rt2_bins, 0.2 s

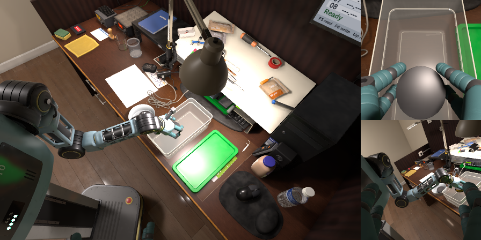R 382 -63 473, -28 94 -19, 91 20 -38, 112, tips 19 -66 131, 19 66 131, -19 66 131, -19 -66 131. L 452 385 112, 42 43 -80, 71 -71 -1, 40, tips 19 28 131, 19 -28 131, -19 -39 132, -19 39 132. Camera 507 -47 900, -4 51 -86, 100 6 -1

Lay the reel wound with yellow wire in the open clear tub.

0 128 128 128 128 128 128 0 128 128 128 128 128 128 128 128 128 128 128 128 133 133 105 128 127 130 163 128 128 128 128 128 128 128 128 128 128 128 128
